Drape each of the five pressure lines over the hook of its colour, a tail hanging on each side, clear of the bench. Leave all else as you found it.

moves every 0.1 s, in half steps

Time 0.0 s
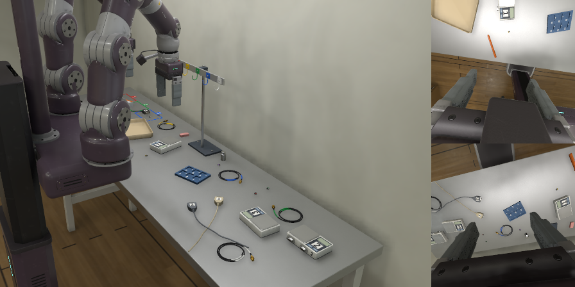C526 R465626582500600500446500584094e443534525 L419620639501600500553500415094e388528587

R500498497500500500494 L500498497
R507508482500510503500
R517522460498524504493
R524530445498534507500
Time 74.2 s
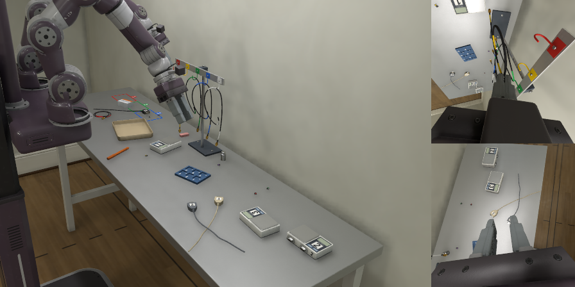C526 R481635561546582466441500419027e408538563 L461621667556581486573459555001e373539651

hold
hold
hold
hold
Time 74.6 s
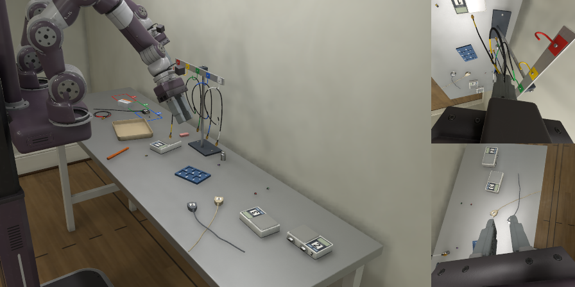C526 R480635561546582466441500419027e408538563 L461621667556582486573459555001e373539651

L497498499
hold
hold
hold
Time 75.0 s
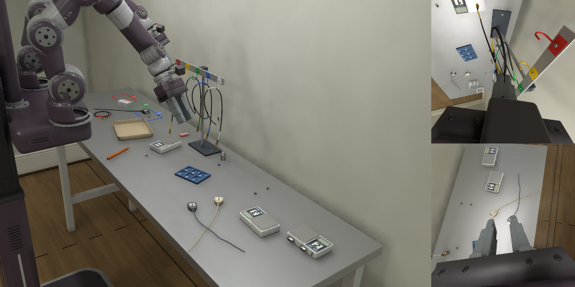C526 R481635561546582466441500419027e408538563 L461621667556582486573459555001e373539651

hold
hold
hold
hold
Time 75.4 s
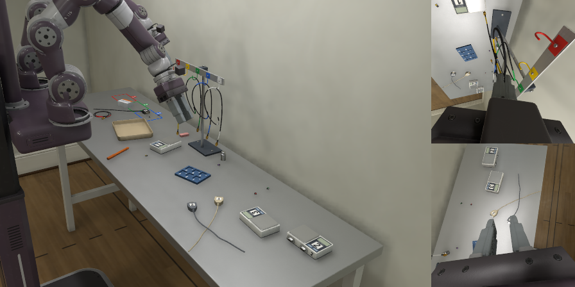C526 R481635561546582466441500419027e408538563 L461621667556582486573459555001e373539651

hold
hold
hold
hold
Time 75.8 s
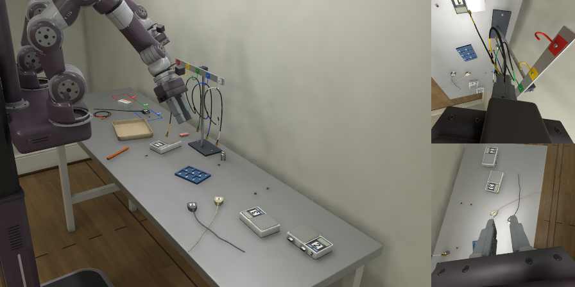C526 R481635561546582466441500419027e408538563 L461621667556582486573459555001e373539651

hold
hold
hold
hold
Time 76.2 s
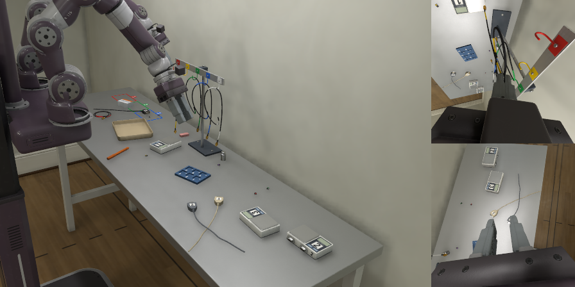C526 R481635561546582466441500419027e408538563 L461621667556582486573459555001e373539651

hold
hold
hold
hold
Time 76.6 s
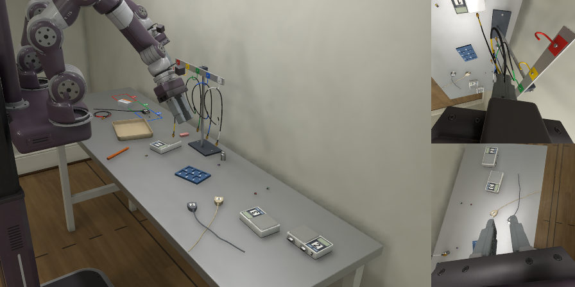C526 R481635561546582466441500419027e408538563 L461621667556582486573459555001e373539651

hold
hold
hold
hold
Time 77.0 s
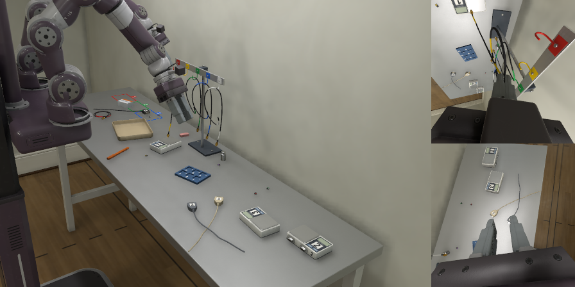C526 R481635561546582466442500419027e408538563 L461621667556582486573459555001e373539651

hold
hold
hold
hold
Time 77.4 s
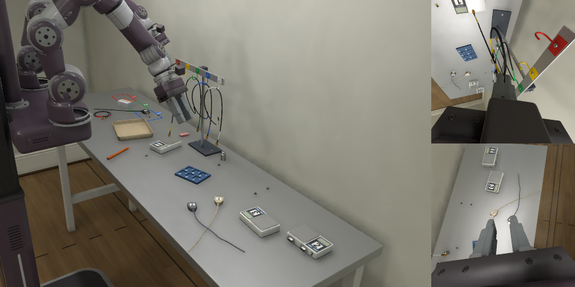C526 R481635561546582466441500419027e408538563 L461621667556582486573459555001e373539651

hold
hold
hold
hold
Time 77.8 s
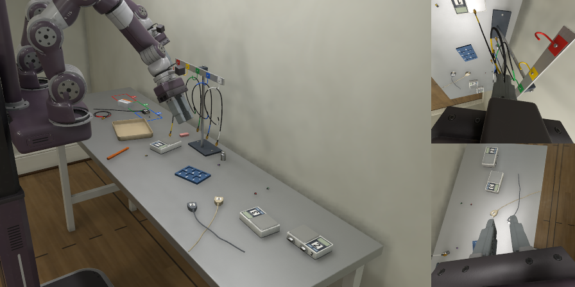C526 R481635561546582466441500419027e408538563 L461621667556582486573459555001e373539651

hold
hold
hold
hold
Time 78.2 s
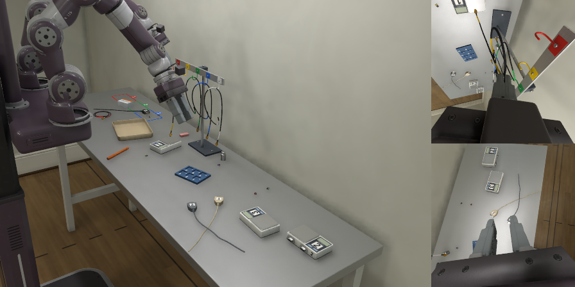C526 R481635561546582466441500419027e408538563 L461621667556582486573459555001e373539651

hold
hold
hold
hold
